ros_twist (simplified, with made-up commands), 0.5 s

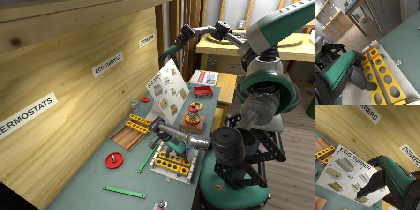R 525 8 349, 0 0 -100, 100 0 0, 96, tips 15 -12 123, 21 106 124, 4 106 125, -13 107 122, -28 104 102. L 341 409 35, 1 1 -100, 100 0 1, 59, tips 15 4 124, 15 -96 126, 6 -44 74, -10 -40 66, -21 -39 60. Base. Camera 192 877 754, 36 -72 -60, -91 -40 -7

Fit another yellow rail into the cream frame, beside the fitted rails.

right_twist: {linear: {x: 0.000, y: 0.000, z: 0.000}, angular: {x: 0.00, y: 0.00, z: 0.00}}
right_gripper: {position: 0.096}
right_thumb: {thumb_x: 0.000, thumb_y: 0.000, thumb_z: 0.000}
right_index: {index_x: 0.000, index_y: 0.000, index_z: 0.000}
right_middle: {middle_x: 0.000, middle_y: 0.000, middle_z: 0.000}
right_ring: {ring_x: 0.000, ring_y: 0.000, ring_z: 0.000}
right_little: {little_x: 0.000, little_y: 0.000, little_z: 0.000}
left_twist: {linear: {x: 0.006, y: -0.003, z: 0.070}, angular: {x: 0.00, y: 0.00, z: 0.28}}
left_gripper: {position: 0.059}
left_thumb: {thumb_x: 0.000, thumb_y: 0.000, thumb_z: 0.000}
left_index: {index_x: 0.000, index_y: 0.000, index_z: 0.000}
left_middle: {middle_x: 0.000, middle_y: 0.000, middle_z: 0.000}
left_ring: {ring_x: 0.000, ring_y: 0.000, ring_z: 0.000}
left_little: {little_x: 0.000, little_y: 0.000, little_z: 0.000}
cmd_vel: {linear: {x: 0.000, y: 0.000}, angular: {z: 0.000}}
